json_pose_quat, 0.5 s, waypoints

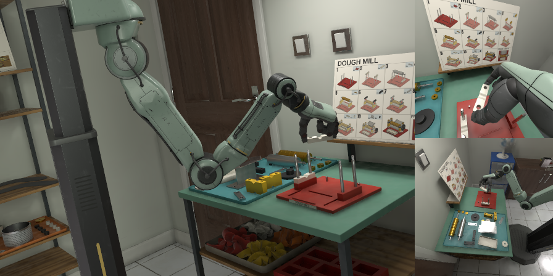R 651 -56 955, 16 43 -89, 94 -35 -1, 53, tips 19 7 149, 19 104 150, 8 54 76, -14 51 68. Base. Camera -165 -1314 1300, 31 93 -20, 92 -35 -16
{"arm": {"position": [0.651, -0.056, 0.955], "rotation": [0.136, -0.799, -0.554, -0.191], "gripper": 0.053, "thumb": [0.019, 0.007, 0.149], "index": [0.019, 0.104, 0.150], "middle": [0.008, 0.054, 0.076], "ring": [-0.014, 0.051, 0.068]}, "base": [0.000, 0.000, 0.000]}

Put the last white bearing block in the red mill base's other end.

{"arm": {"position": [0.656, -0.192, 0.977], "rotation": [0.177, -0.638, -0.733, -0.155], "gripper": 0.037, "thumb": [0.020, 0.029, 0.148], "index": [0.021, 0.083, 0.149], "ring": [-0.013, 0.051, 0.068]}}
